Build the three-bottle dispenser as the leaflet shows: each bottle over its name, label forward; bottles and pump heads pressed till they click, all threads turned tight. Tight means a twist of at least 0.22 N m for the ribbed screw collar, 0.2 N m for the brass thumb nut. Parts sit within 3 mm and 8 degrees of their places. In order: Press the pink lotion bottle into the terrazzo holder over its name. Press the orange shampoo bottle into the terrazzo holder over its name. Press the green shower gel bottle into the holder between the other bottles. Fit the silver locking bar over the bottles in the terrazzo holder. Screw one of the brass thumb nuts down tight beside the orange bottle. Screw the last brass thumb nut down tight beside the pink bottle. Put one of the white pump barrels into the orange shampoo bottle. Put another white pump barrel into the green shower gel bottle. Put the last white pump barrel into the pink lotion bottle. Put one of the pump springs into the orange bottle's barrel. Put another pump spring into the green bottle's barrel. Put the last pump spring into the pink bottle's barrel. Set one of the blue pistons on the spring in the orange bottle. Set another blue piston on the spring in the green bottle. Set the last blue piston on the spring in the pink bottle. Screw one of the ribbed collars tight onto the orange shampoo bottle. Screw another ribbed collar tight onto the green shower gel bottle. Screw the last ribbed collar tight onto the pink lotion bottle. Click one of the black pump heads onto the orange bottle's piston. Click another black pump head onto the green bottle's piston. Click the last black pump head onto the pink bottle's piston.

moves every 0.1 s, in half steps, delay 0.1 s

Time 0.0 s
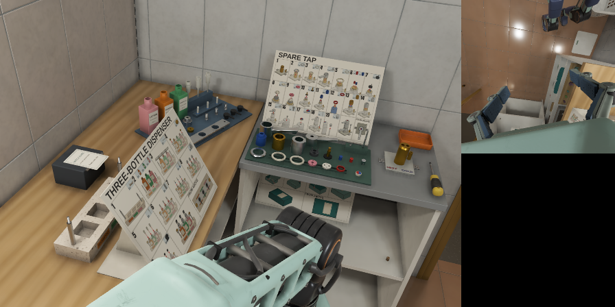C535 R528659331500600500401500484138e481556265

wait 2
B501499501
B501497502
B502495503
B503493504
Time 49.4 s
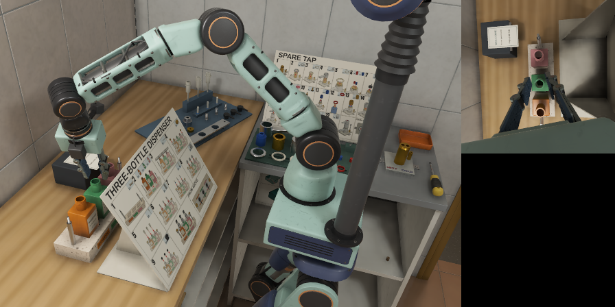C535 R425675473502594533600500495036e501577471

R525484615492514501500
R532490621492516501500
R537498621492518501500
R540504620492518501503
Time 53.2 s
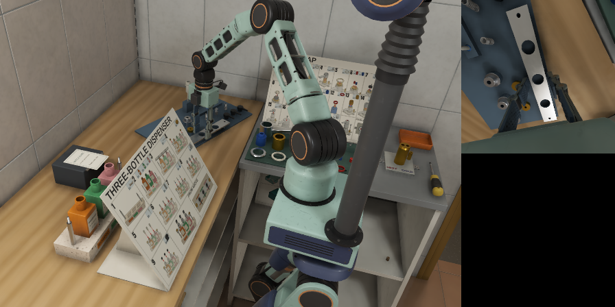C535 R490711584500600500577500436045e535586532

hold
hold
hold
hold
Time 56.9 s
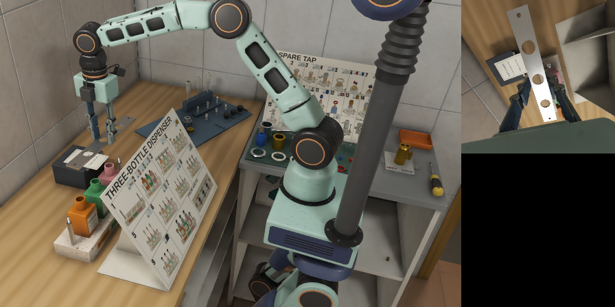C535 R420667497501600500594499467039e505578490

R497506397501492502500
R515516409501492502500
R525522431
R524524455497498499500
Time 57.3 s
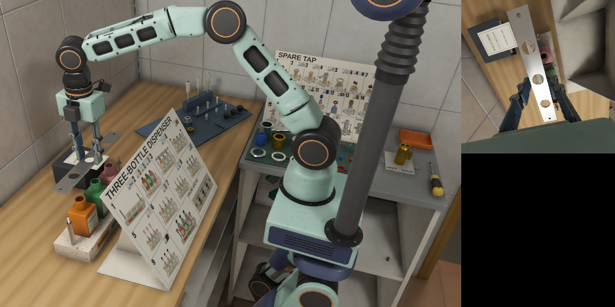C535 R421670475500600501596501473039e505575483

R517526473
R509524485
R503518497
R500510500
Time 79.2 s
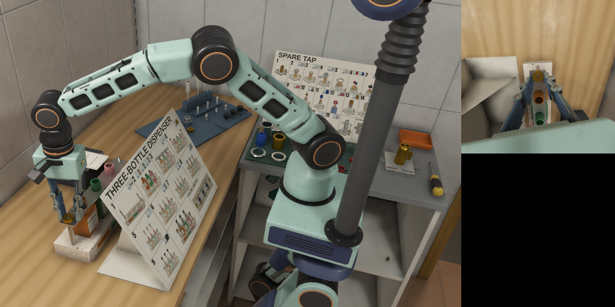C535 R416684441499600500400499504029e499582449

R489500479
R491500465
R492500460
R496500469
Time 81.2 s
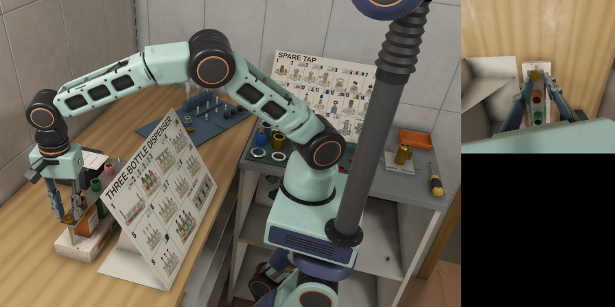C535 R415684439501600501400501504030e497584448

R494500461
R505500476
R514500492
R514500513
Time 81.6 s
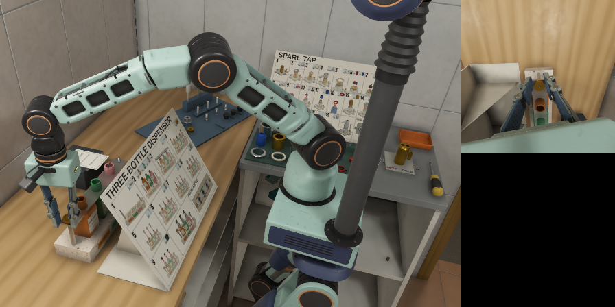C535 R416684434500600501400500504029e498584445

R505498528
R505498542
R506500539
R496500526
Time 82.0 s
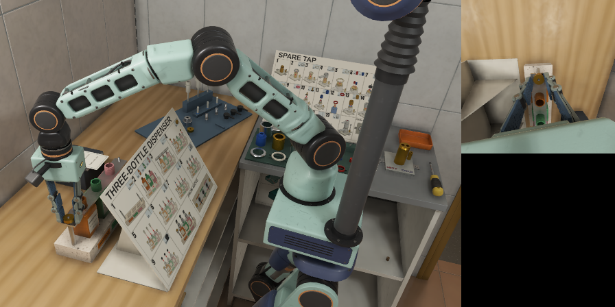C535 R417684439499600500400499504030e499582447

R486500508
R486500487
R492502471
R492500460
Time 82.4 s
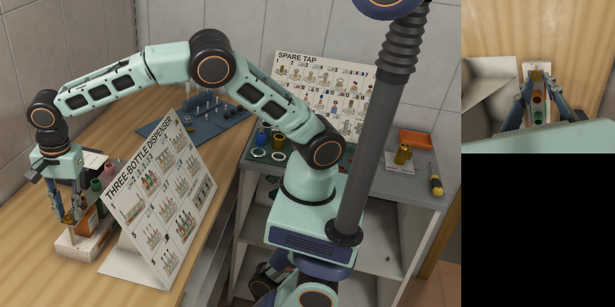C535 R415684440501600501400500504030e497584448

R495500463
R505500476
R514500492
R514500513
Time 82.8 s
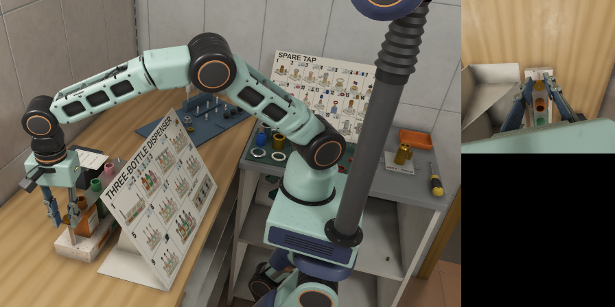C535 R416684434500600501400500504029e498585445

R506498530
R505498542
R505500537
R495500524
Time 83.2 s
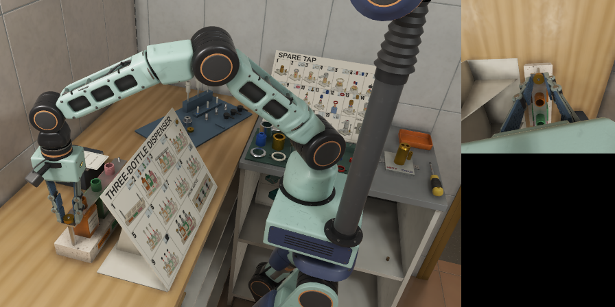C535 R417684439499600500400499504030e499582447

R487500510
R486500487
R492500471
R492500460
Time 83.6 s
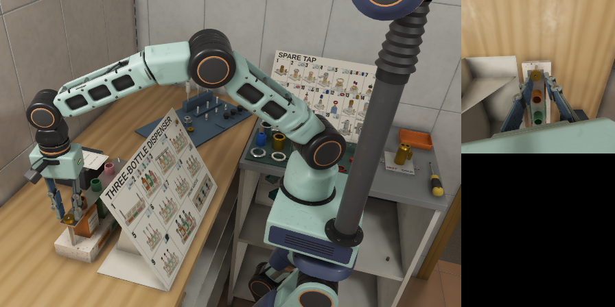C535 R415684440501600501400501504030e497584448

R494500461
R498500475
R502500490
R506500498
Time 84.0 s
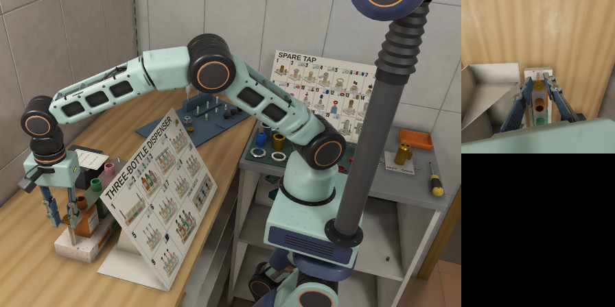C535 R415684434500600501400500504029e497585445

hold
R500500500
hold
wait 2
R507500501
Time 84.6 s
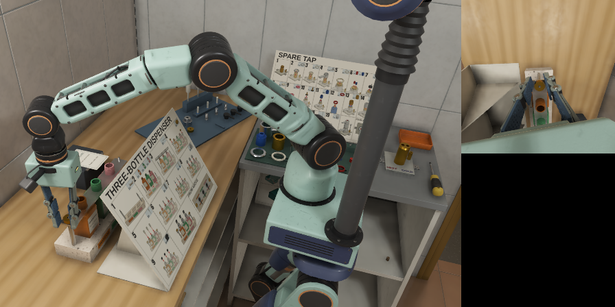C535 R416684434500600500400500504029e498584445

R510500504
R507498517
R504498531
R506498541
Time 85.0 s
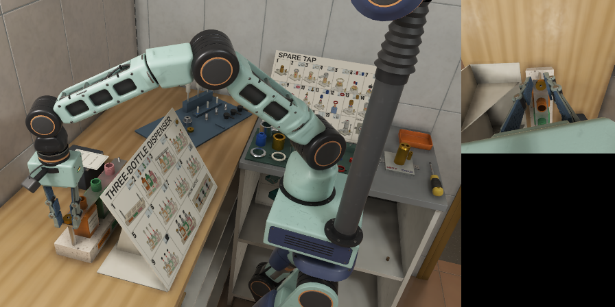C535 R417684435499600500400499503030e499582447

R503500538
R495500528
R485500511
R485500485
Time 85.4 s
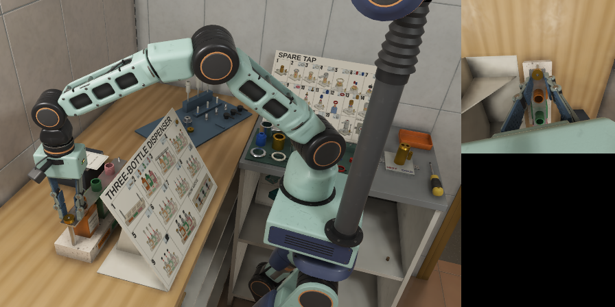C535 R417684442499600500400499504029e499582449

R491502469
R494500455
R494502446
R503502451
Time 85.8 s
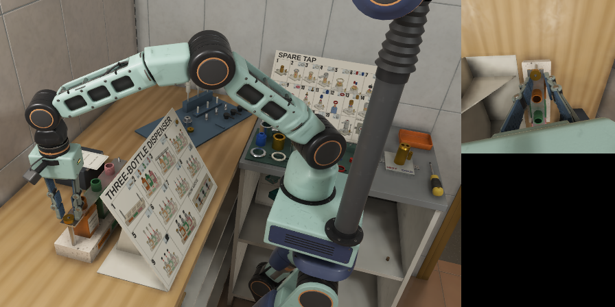C535 R415683441501600502400501504030e497585447

R513500486
R513498514
R509500531
R508500544
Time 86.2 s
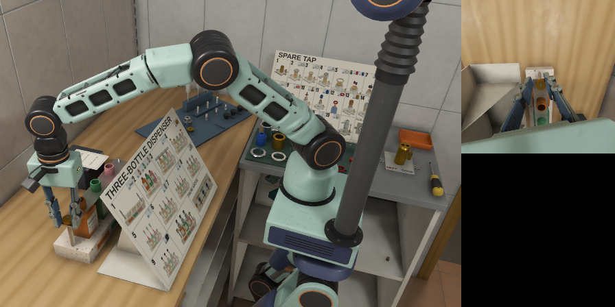C535 R416684434499600500400499503030e499582446

R506500554
R495502530
R488502512
R486500487
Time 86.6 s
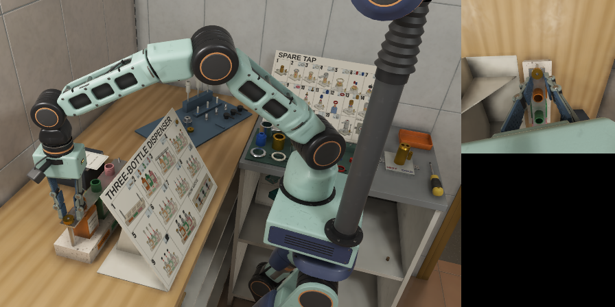C535 R416684442500600500400500504029e499582449

R495500472
R495498458
R493500453
R502500469
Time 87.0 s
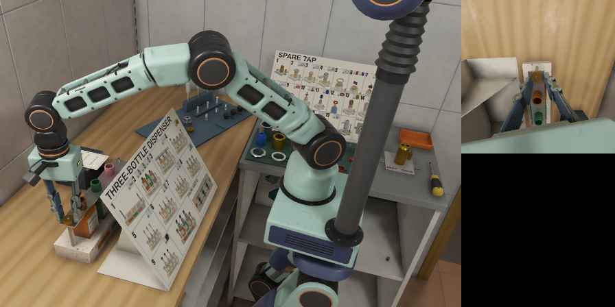C535 R415684437501600501400501504030e497585446

R513500486
R514500512
R508500529
R508500544
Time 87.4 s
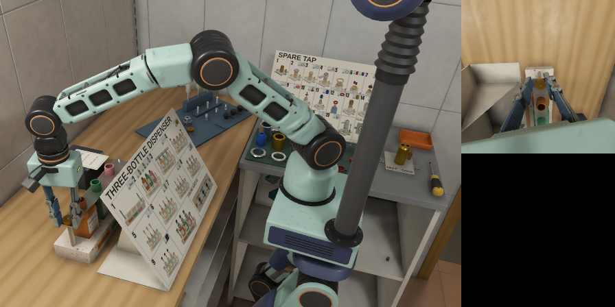C535 R416684435499600500400499503030e499582446

R507500543
R501500528
R495502513501500497504
R493500494500500500500
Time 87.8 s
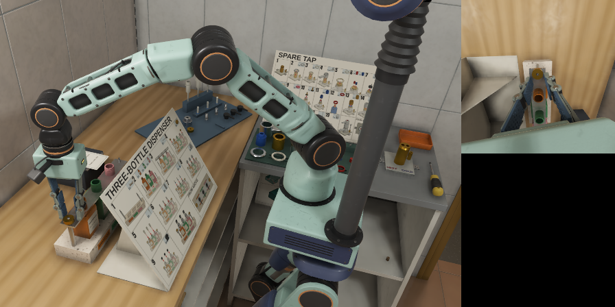C535 R417684442500600501400500504029e499582448

R497502484
R498500481
R499500483500500500479
hold
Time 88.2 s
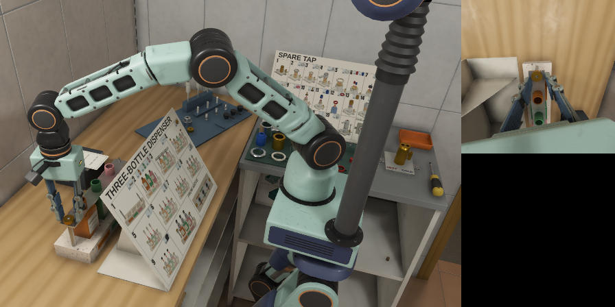C535 R416684439500600501400500504034e498583447

hold
R498498501
hold
hold
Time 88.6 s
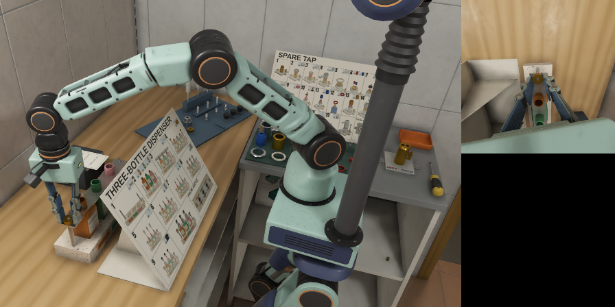C535 R416684438500600501400500504025e498583447

R498498501500506500500
R498498501500534500500
R498498501501566502500
R497498499501580502500
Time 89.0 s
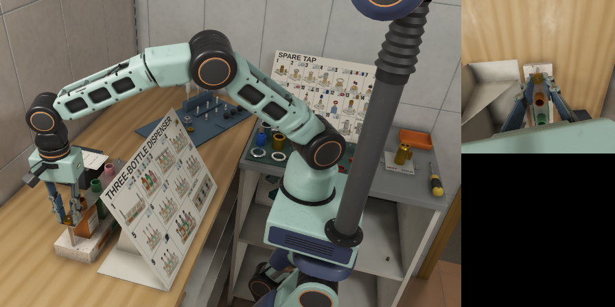C535 R416684438501600501401501514025e498584446

R497498497499584503500
R496498500499582503500
R494498501501578502500
R494498501501552502500
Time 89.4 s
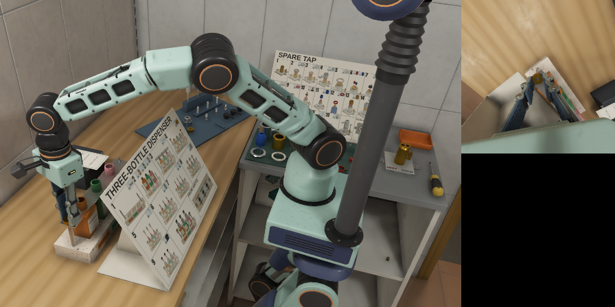C535 R417684438500600500425500566023e499584442

R495498504501522502500
hold
hold
R495498504501504502512
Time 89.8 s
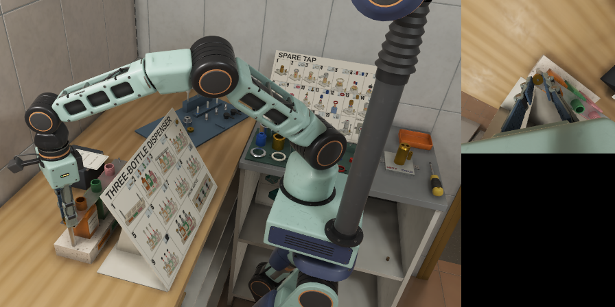C535 R416684437501600500441500581024e499585441

hold
hold
hold
hold
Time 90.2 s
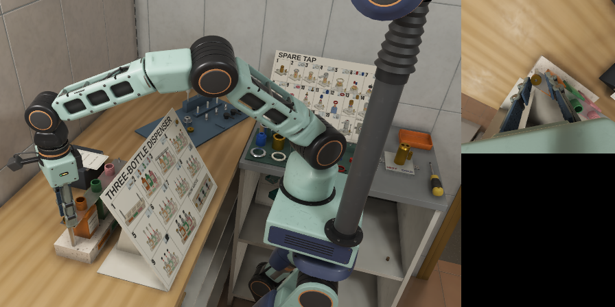C535 R416683438500600501442500582036e499585441

hold
hold
R500488500
R502472504
R503452518500496500500
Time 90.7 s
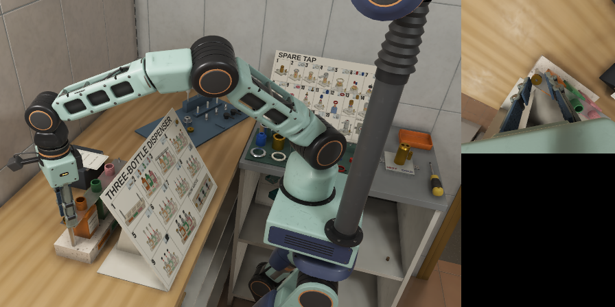C535 R416682438500600501442499582036e500584441

R504442540500490500500
R507450573500484500500
R513468603499478498500
R518482618499472498500
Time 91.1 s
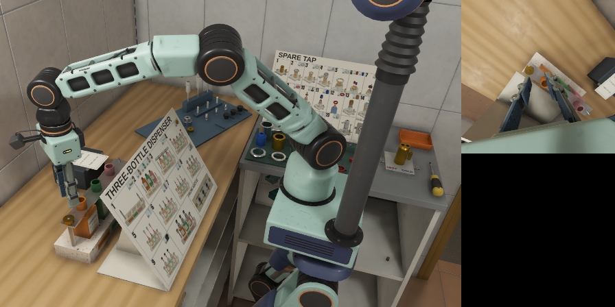C535 R417671450499600501435499576036e503578449

R523490621502470499500
R529496620502468499500
R536502620502466499500
R538506621500466500500
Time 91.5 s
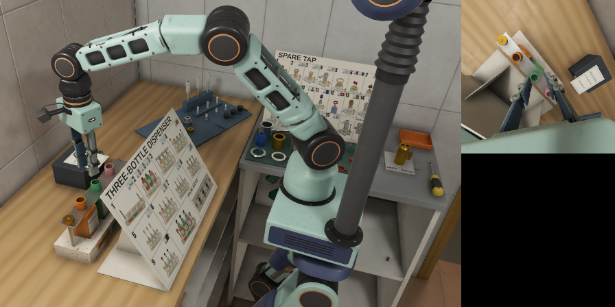C535 R423669476500600500419500558036e506573461

R540510615500464500500
R546516617502464499500
R547518615502464499500
R547518615502462499500
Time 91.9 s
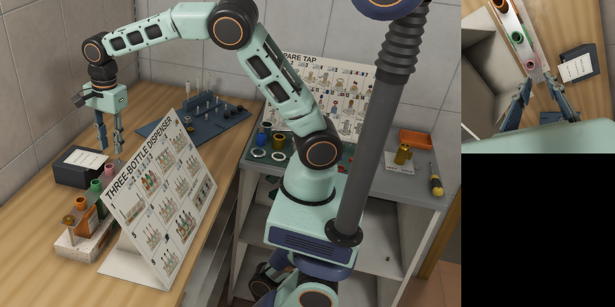C535 R433672502500600500406500535036e509570473

R547518615502462499500
R547518615502464499500
R549520614500464500500
R546520613500464500500
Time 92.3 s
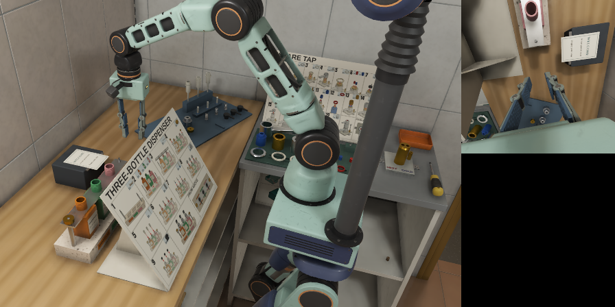C535 R442675524500600501401500510036e511570482

R547518615502464499500
R548520612502464499500
R550524611502464499500
R552528611502464499500
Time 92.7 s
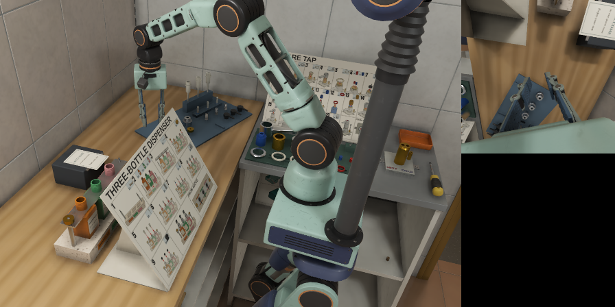C535 R452680549500600500402500483036e512574495

R554532607500466500500
R560540605501470502500
R561546598503472501500
R559548583502476499500
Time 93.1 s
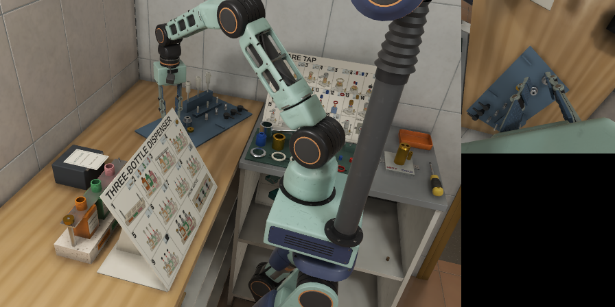C535 R465687573500600500409500458036e514580511

R556550570502482499500
R546550552503488501500
R535544535503492501500
R521538519500496500500
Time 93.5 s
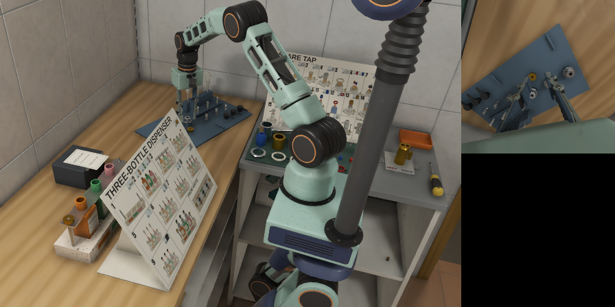C535 R477698589500600500416500445036e517587522

R509530511500498500500
R503522503
R500512500
hold
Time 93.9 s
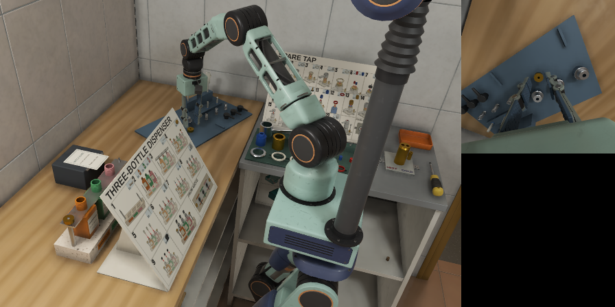C535 R480705592500600500418500443036e518591526

hold
hold
hold
hold
R499510503
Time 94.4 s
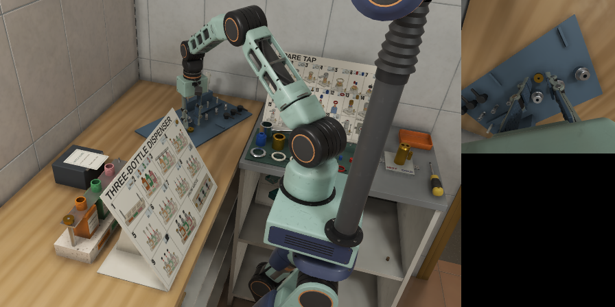C535 R480706591500600500417500443036e518591526

R496520506
R496528506
R498526505
R501520502
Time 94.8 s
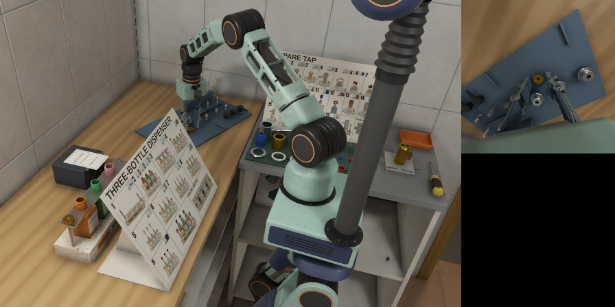C535 R479710592500600500418500443036e517594527

R500510500
R500504500
hold
R500500500500500500480
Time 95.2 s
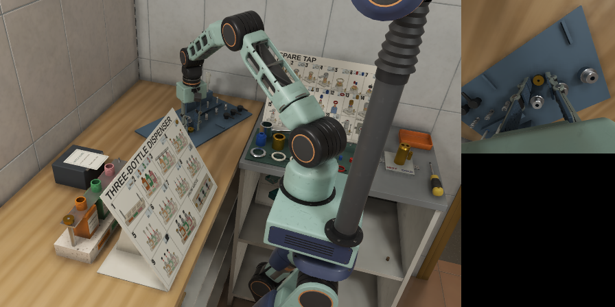C535 R479712593500600500418500443036e516596528

hold
hold
hold
hold
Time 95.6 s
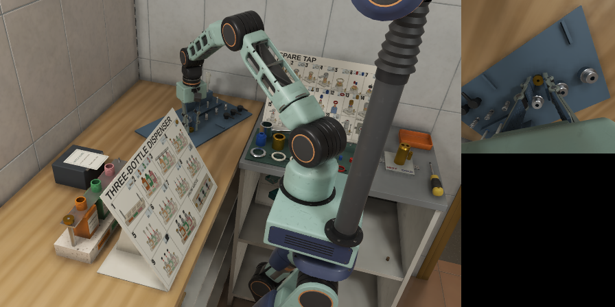C535 R479712593500600500418500443023e516596528

hold
R500498500499500498490
R500490500
R498482501
R500476500
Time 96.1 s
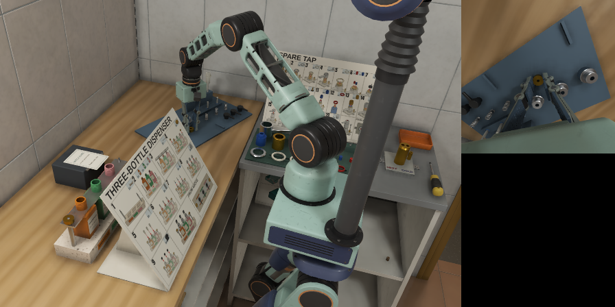C535 R479712593501600500417501444023e516595528

R500474500
R500480500
R500490500
R500496500
